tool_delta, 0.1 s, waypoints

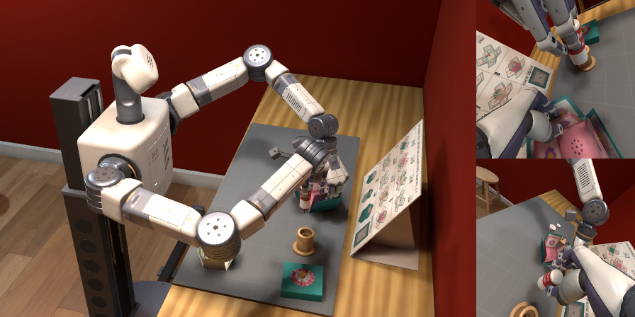R 202 950 1264, -1 100 1, 25 -1 97, 24, tips 15 26 124, 24 65 126, 6 65 125, -10 43 56, -22 42 51. L 280 1048 1370, -9 99 13, -43 -15 89, 4, tips 15 -33 124, 15 -61 125, 7 -44 72, -10 -41 64, -22 -39 58. Base. Camera 1123, 0 55 83, 100 -1 0

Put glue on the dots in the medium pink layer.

R500500499500500499486t501512497i499495499m500495498r500499500l501500500 L501500467499501499501t500500500i500500500m500500501r500501502l500500501 B500500500
